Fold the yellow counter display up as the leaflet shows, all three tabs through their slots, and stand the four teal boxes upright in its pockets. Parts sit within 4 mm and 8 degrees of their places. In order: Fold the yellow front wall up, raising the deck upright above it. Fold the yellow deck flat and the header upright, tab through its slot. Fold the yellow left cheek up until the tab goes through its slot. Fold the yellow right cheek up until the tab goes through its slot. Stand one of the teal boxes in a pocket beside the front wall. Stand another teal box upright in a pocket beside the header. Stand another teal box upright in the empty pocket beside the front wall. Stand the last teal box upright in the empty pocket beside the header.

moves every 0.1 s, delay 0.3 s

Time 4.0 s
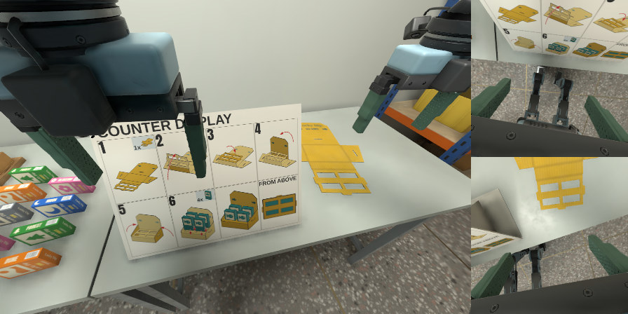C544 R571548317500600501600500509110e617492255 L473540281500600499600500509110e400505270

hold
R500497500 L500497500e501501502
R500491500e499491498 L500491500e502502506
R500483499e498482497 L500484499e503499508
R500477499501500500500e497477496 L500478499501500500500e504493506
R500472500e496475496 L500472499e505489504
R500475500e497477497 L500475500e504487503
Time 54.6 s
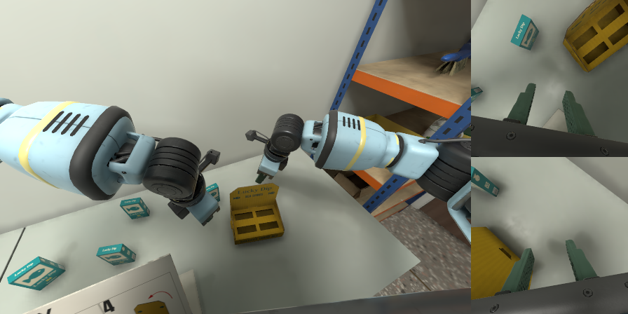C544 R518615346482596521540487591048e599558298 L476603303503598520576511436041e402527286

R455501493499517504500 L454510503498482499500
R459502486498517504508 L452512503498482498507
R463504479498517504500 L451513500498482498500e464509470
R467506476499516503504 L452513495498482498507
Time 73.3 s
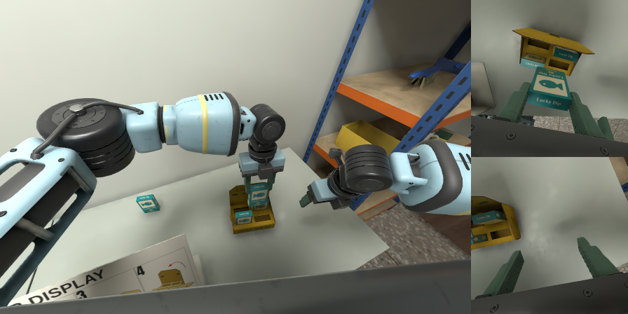C544 R559615319496596526599499516080e632555275 L517610325503599489598500519056e445544302

L502526500
L500515500
L500506500
hold
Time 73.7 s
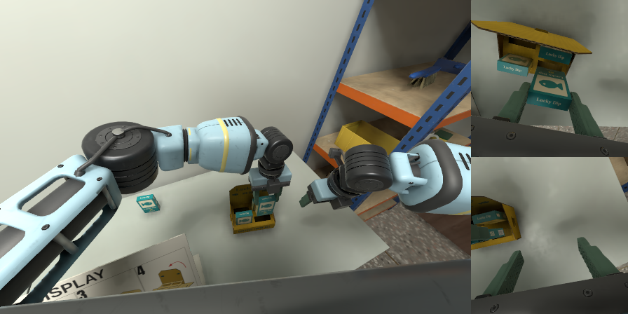C544 R559615319496596526599499516080e632555275 L523625324503599490598499518056e452554301

L500501500
hold
hold
L499503499
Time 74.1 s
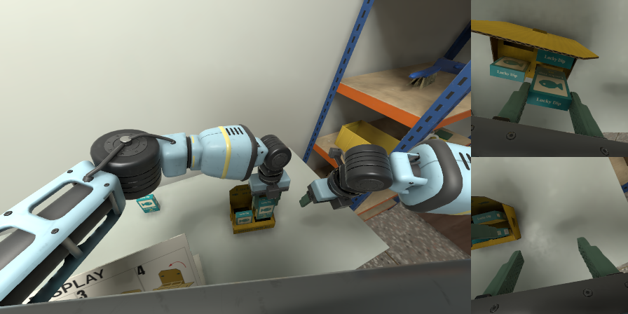C544 R559615319496596526599499516080e633555275 L523630324503599490598499518056e453556301

L499507498
L499509498
L500509500501501500500
L500510500e503502500
L500512500
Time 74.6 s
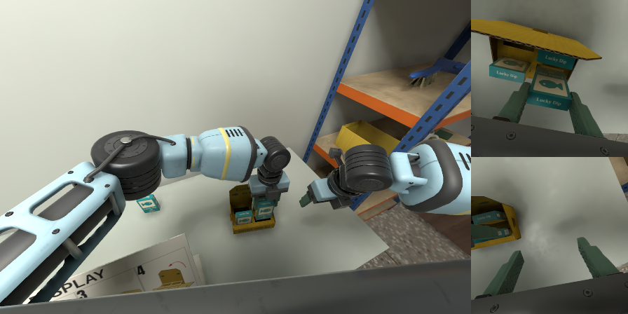C544 R559615319496596526599499516080e633555275 L523631323503599490598499518056e453557301

L500515500
L500518500
L500515500
L500511500
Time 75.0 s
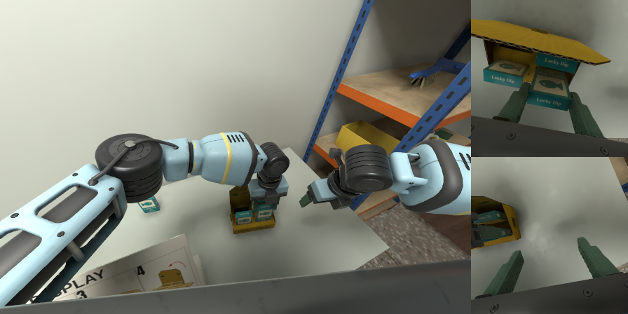C544 R559615319496596526599499516080e633555275 L523636323502600491599499517056e453559300

hold
hold
hold
L500500500500500500505
